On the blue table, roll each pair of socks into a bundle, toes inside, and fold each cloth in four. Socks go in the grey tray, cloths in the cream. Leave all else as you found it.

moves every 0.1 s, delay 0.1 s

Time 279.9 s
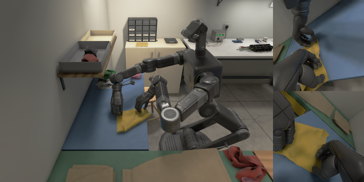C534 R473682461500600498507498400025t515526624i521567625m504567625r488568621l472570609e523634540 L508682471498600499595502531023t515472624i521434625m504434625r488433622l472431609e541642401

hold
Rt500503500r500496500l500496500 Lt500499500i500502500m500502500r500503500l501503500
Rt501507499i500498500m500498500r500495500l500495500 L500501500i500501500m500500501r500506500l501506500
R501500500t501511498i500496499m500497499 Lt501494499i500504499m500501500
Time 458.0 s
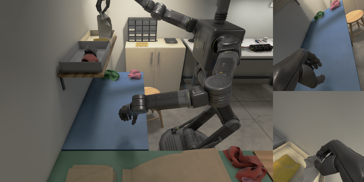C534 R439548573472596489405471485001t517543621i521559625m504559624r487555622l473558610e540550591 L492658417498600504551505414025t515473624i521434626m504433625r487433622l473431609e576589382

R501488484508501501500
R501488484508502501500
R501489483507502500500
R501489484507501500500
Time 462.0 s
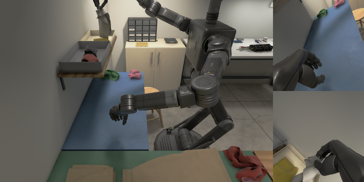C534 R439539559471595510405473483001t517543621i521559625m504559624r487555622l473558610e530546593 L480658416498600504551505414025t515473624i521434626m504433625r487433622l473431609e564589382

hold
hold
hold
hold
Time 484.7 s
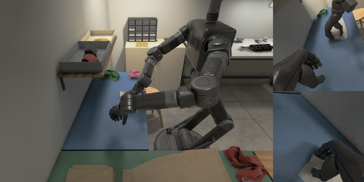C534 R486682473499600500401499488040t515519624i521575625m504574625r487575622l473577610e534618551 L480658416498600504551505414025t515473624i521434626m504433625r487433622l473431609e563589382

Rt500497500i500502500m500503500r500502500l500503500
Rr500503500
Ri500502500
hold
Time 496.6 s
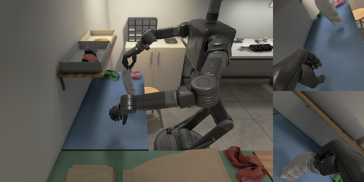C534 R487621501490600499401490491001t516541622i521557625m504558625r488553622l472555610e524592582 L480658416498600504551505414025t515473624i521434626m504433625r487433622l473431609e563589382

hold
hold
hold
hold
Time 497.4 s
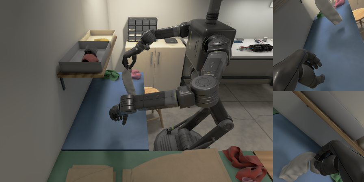C534 R487621501490600499401490491001t516541622i521557625m504558625r488553622l472555610e524592582 L480658416498600504551505414025t515473624i521434626m504433625r487433622l473431609e563589382

hold
hold
hold
hold
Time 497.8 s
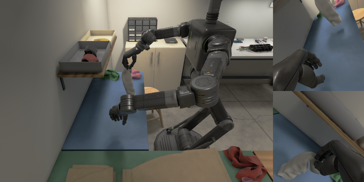C534 R487621501490600499401490491001t516541622i521557625m504558625r488553622l472555610e524592582 L480658416498600504551505414025t515473624i521434626m504433625r487433622l473431609e563589382

hold
hold
hold
hold
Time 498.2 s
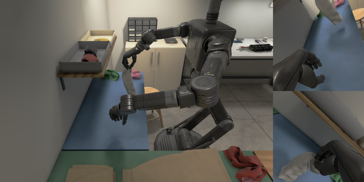C534 R487621501490600499401490491001t516541622i521557625m504558625r488553622l472555610e524592582 L480658416498600504551505414025t515473624i521434626m504433625r487433622l473431609e563589382

R502498501 L501498502501499500500
R502495501500496500500e500495505 L503497507505496498500
R502492501500492501500e500492508 L506495513509493495500
R502491502500490501500 L507494515511491494500
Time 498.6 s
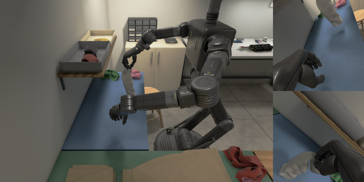C534 R487620501490600499401490489001t516541622i521557625m504558625r488553622l472555610e524591583 L480658418499600507553507416025t515473624i521434626m504433625r487433622l473431609e564589382

R503491502500490500500 L507495516511491494500
R503490502500491500500 L507494516511491494500
R503490502500491500500 L507495516511491494500
R502490501499490500500 L507495516512490495500
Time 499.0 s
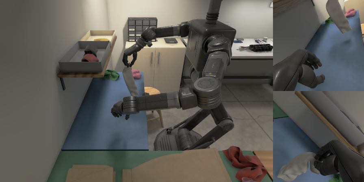C534 R488617502490599498404490475001t516541622i521557625m504558625r488553622l472555610e524589587 L483656425506597524565515425025t515473624i521434626m504433625r487433622l473431609e566590381

R502491501499490500500 L506495515512490495500
R503491502500490500500 L507495515512491494500
R503490501500490500500 L507495516512491494500
R502490501499491500500 L507495516511491494500
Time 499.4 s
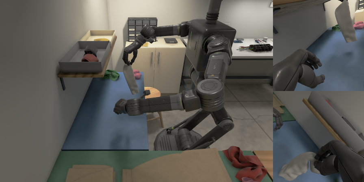C534 R489614502490599496408490463001t516541622i521557625m504558625r488553622l472555610e525588590 L485654431509591539575520437025t515473624i521434626m504433625r487433622l473431609e569591380

R502491502499491500500 L507495516511491494500
R503491502500490501500 L508495516511490494500
R503491501500490501500 L508496516511490494500m500501500
R503491501500491500500 L508495516512491495500e511509498
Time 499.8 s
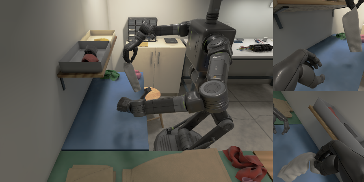C534 R489610502491599494415489448001t516541622i521557625m504558625r488553622l472555610e526586593 L488652439510581558586522454025t515473624i521434626m504433625r487433622l473431609e573592379

R502491501499491500500 L507495516512491495500e512512499
R502491502499490500500 L508496516512490494500e512511499
R502491502500490500500 L508496516511491494500e512509499
R503491502500490500500 L508496516511491494500e511511500
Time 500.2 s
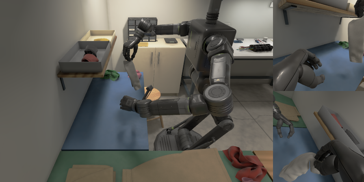C534 R490606502492599492424489437001t517541622i521557625m504558625r488553622l472555610e527585596 L491650446507569572593521471024t515473624i521434626m504434625r487433622l473431609e577596378

R503490501500491500500 L507496517512491494500t500499500r500501500e512511500
R502490501500491500500 L508496517512491494500e511512501
R502491501499490501500 L508496517511491495500e512512501
R503491501499490501500 L508496517511490495500e513514502
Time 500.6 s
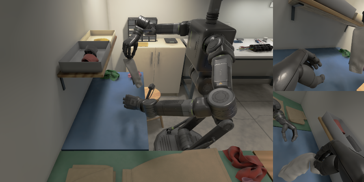C534 R491603502493599492433489426001t517541622i521557625m504558625r488553622l472555610e527583597 L494648453502555584598516487024t515472624i521434626m504434625r487433622l473431609e582601378

R503491502500490500500 L508496517512490494500e514517504
R502490502500491500500 L508495517512491494500e514518505
R502491501500491500500 L508496517511491495500
R503491501500490500500 L508496517511491495500
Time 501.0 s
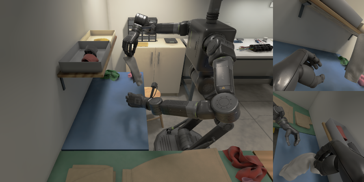C534 R492599502493599490445488417001t517541622i521557625m504558625r488553622l472555610e527582598 L497646460493540592600508503023t515472624i521434626m504434625r487434622l473431609e588608380

R503491501500491500500 L508496516511491495500
R502494502499495500500 L506497510507494496500
R501498501499498500500
R501499501
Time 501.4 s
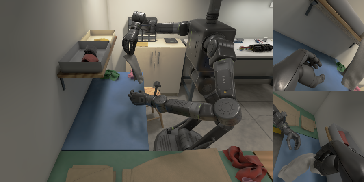C534 R492596502495599489455488411001t517541622i521557625m504558625r488553622l472555610e527582597 L499645466485527595599500516023t515472624i521434626m504434625r487434622l473431609e593614382

L500499501
hold
hold
hold
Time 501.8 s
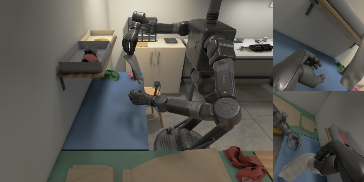C534 R492596502495599489456488411001t517541622i521557625m504558625r488553622l472555610e527582597 L499645466485527595599500516023t515472624i521434626m504434625r487434622l473431609e593614382

hold
hold
hold
hold
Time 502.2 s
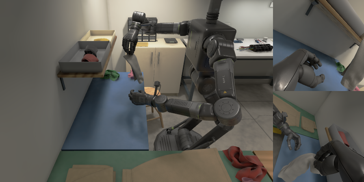C534 R492596502495599489456488411001t517541622i521557625m504558625r488553622l472555610e527582597 L499645466485527595599500516023t515472624i521434626m504434625r487434622l473431609e593614382

R501499502500496500500 L499498506500503501500
R501499502500492500500 L496497510499506501500e486498501
R500499501500490500500 L495497512498508500500e483497501
R500500501500490500500 L495497512498508500500e483496501
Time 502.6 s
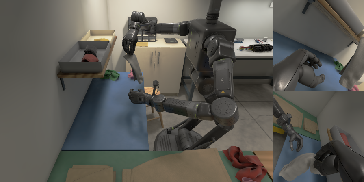C534 R492596502496599489462488408001t517541622i521557625m504558625r488553622l472555610e527582597 L498644469490528596599501510023t515472624i521434626m504434625r487434622l473431609e590614382

R501500501500490500500 L496498512498507500500e483496502
R501499501500490500500 L496497511498507500500e484497503
R501498502500490500500 L496497511498507500500
R501499502500490500500 L496497512499508500500
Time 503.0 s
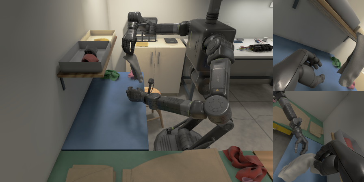C534 R492596502497599489477488403001t517541622i521557625m504558625r488553622l472555610e526583595 L496644473501530595600500499023t515472624i521434626m504434625r487434622l473431609e582612383

R501499501500490500500 L496497512499508500500
R501499501500490500500 L496497511498507500500
R501499501500490500500 L496496511498507501500
R502499501500490500500 L497497512498507501500
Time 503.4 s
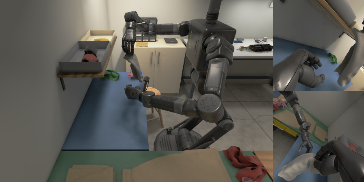C534 R492596502499599488492488401001t517541623i521557625m504558625r488553622l472555610e526584593 L494643478511532594599500488023t515472624i521434626m504434625r487434622l473431609e576612385

R501498501499490500500 L496497512498507500500
R501498501500490500500 L496497511498507500500
R501499502500491500500 L496497512498508500500
R501499501500491501500 L496496512498508500500
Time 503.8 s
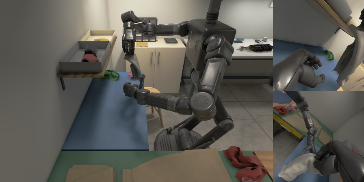C534 R492596502501599488507488401001t517541623i521557625m504558625r488553622l472555610e525584590 L493643482522535591597500477023t515472624i521434626m504434625r487434622l473431609e569612388

R501499501500490500500 L496497512499507501500
R501499501500491500500 L496497511499506501500
R501499501500494500500 L498497507499504500500
L500498503
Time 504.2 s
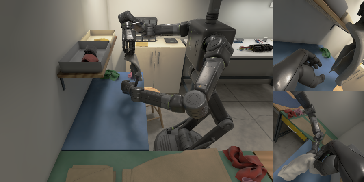C534 R492596502502599488519488402001t517541623i521557625m504558625r488553622l472555610e524584587 L491642486530536588595500468023t515472624i521434626m504434625r487434622l473431609e563612393

hold
hold
hold
L501499501
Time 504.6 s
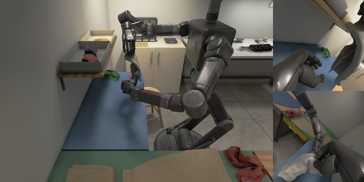C534 R492596502503599488521488403001t517541623i521557625m504558625r488553622l472555610e523584586 L491642487531536588594500467023t515472624i521434626m504434625r487434622l473431609e562612393

hold
hold
hold
hold
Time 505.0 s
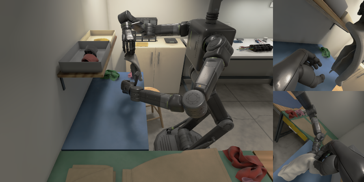C534 R492596502503599488521488403001t517541623i521557625m504558625r488553622l472555610e523584586 L491642487531536588594500467023t515472624i521434626m504434625r487434622l473431609e562612393

hold
hold
R501492509499507500500e503494513 L502499488495503503500
R500484516498513501500e506493522 L502499475490505506500
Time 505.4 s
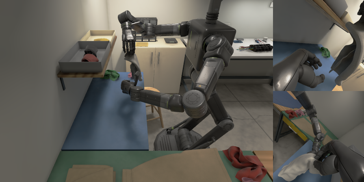C534 R492596502503599488519488403001t517541623i521557625m504558625r488553622l472555610e523584586 L491642487532537587594500466023t515472624i521434626m504434625r487434622l473431609e562612393

R500481519498516501500e508494524 L502498470489506508500
R501482519498516500500 L503498471489506508500
R500481519498516500500 L503498471489506507500
R499481518498516500500 L503498471488506507500
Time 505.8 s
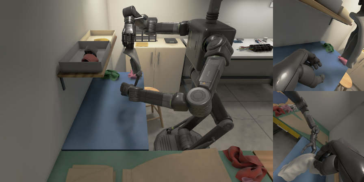C534 R491589509499599486499486401001t517541623i521557625m504558625r488553622l472555610e527581596 L492642475533552578591504459023t515472624i521434626m504434625r487434622l473431609e564606388

R499482518498516500500 L503499470488507507500
R500482518498516500500 L503499471489507508500
R500482519498516501500 L503499471489506508500
R500481519499515501500 L503498471489506507500e505486492
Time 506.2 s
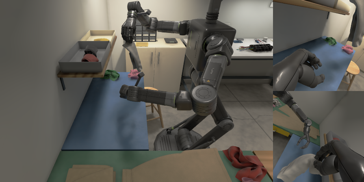C534 R490581517495598483473483405001t517541623i521557625m504558625r488553622l472555610e530578605 L493643459533570563585506448023t515472624i521434626m504434625r487434622l473431609e566601385

R500482518499515500500 L503498471489506507500
R499481518498516500500 L503499472489506507500
R498478520499516502500 L503499481490506508500
R498475522500515503500 L503499490491505509500
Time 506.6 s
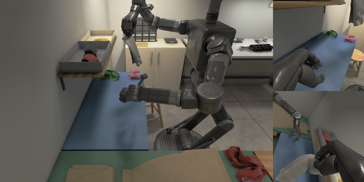C534 R489573525490598483451480415001t517541622i521557625m504558625r488553622l472555610e534574611 L493643446530583548580506440023t515472624i521434626m504434625r487434622l473431609e569596381

R497473524500514503500e510483512 L502500494492505509500
R497473524500514503500e510482511 L502500495493505508500
R496473523500514503500 L503500495493505508500
R496473523500515503500 L503499494493504509500
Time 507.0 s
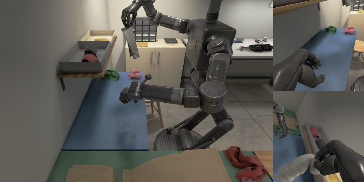C534 R488563533483597485437478426001t516541622i521557625m504558625r488553622l472555610e538567616 L494644443523590537575508434023t515472624i521434626m504434625r487434622l473431609e571594380

R497473523500515503500 L502500493493504509500
R497473523500514503500 L502500494493505509500
R496472523500514503500 L503500494492505509500
R496473523501515503500 L503500494492505509500
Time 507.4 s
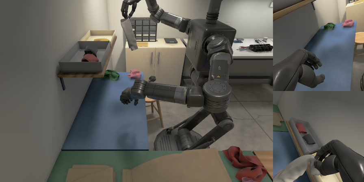C534 R485550544475596490422474443001t516541622i521557625m504558625r488553622l472555610e541560618 L494645439511596525568510428023t515472624i521434626m504434625r487434622l473431609e573592378

R497473522501515503500 L503500494493505509500
R497473522500515503500 L503500494493505509500
R497473522500514503500 L502500493493504509500
R495474523500514503500 L503500494493504508500
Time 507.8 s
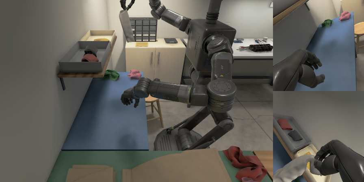C534 R483539554470595497412471462001t516541622i521557625m504558625r488553622l472555610e543553618 L494645436499599513561511422023t515472624i521434626m504434625r487434622l473431609e577590377

R488481524501512503500
R480490525501509503500
R475494525501507503500
R474494525502507503500
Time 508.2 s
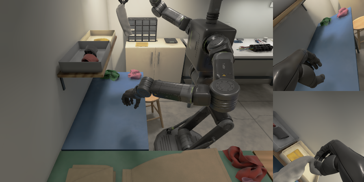C534 R476532564466594503408468476001t516541622i521557625m504558625r488553622l472555610e544549617 L495646434494599508559510420023t515472624i521434626m504434625r487434622l473431609e578589376

R475494525502507503500e500496498
R477494524501507503500e500495498 L501499500
R477493524501507503500
R476494524501507503500
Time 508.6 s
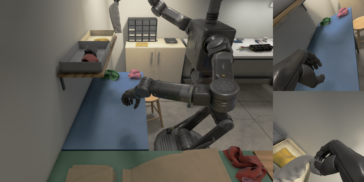C534 R464530575463593508408465485001t516541622i521557625m504558625r488553622l472555610e544548616 L495646434494599509559510420023t515472624i521434626m504434625r487434622l473431609e578589376

R477497521501505502500
R479501516502503501500
R480503514502502501500
R480503514501502500500
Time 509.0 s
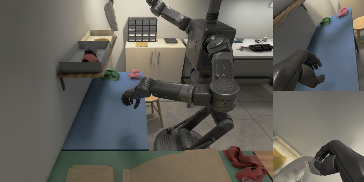C534 R454529583462592513407463491001t515541622i521557625m504558625r488553622l472555610e542547613 L495646434494599509559510420023t515472624i521434626m504434625r487434622l473431609e578589376

R480502514501502500500
R481502513501502501500
R481503514501502501500
R480503514502502501500
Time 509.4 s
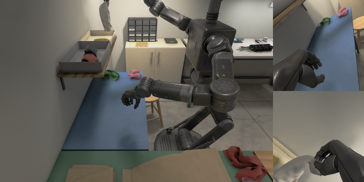C534 R445531589463592515407463493001t515541622i521557625m504558625r488553622l472555610e539547610 L495646434494599509559510420023t515472624i521434626m504434625r487434622l473431609e578589376

R480502515502502501500
R481503513501502500500
R486506510501501499500
R492510506501500498500
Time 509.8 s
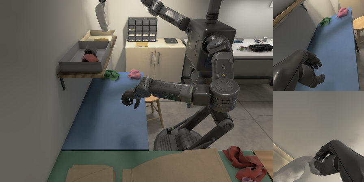C534 R436533595464591518407464494001t515541622i521557625m504558625r488553622l472555610e536545604 L495646434494599509559510420023t515472624i521434626m504434625r487434622l473431609e578589376

R495513504500500497500
R496513505500501497500
R495513504500500497500
R495512504500500497500
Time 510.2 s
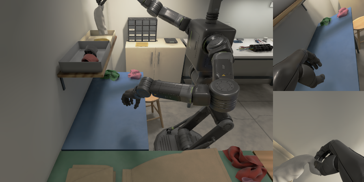C534 R433539597468593518405468495001t515541622i521557625m504558625r488553622l472555610e534546602 L495646434494599509559510420023t515472624i521434626m504434625r487434622l473431609e578589376

R498507502
hold
R502499501
hold
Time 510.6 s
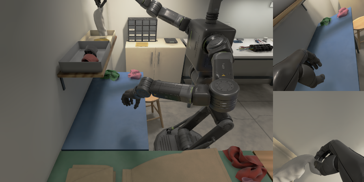C534 R432542597470594518405470494001t515541622i521557625m504558625r488553622l472555610e533547600 L495646434494599509559510420023t515472624i521434626m504434625r487434622l473431609e578589376

hold
hold
hold
hold
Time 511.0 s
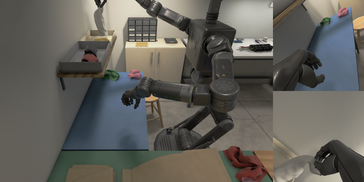C534 R432542597470594518405470495001t515541622i521557625m504558625r488553622l472555610e533547600 L495646434494599509559510420023t515472624i521434626m504434625r487434622l473431609e578589376

hold
hold
hold
hold
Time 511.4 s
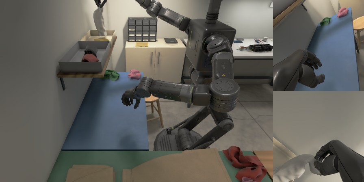C534 R432542597470594518405470495001t515541622i521557625m504558625r488553622l472555610e533547600 L495646434494599509559510420023t515472624i521434626m504434625r487434622l473431609e578589376

hold
hold
hold
hold
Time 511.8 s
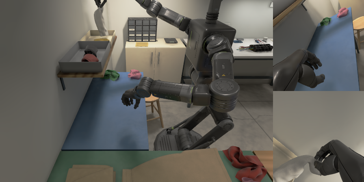C534 R432542597470594518405470495001t515541622i521557625m504558625r488553622l472555610e533547600 L495646434494599509559510420023t515472624i521434626m504434625r487434622l473431609e578589376

hold
hold
hold
hold
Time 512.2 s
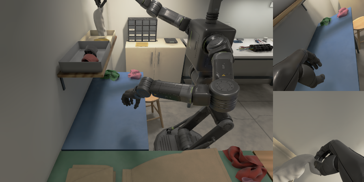C534 R432542597470594518405470495001t515541622i521557625m504558625r488553622l472555610e533547600 L495646434494599509559510420023t515472624i521434626m504434625r487434622l473431609e578589376

hold
hold
hold
hold
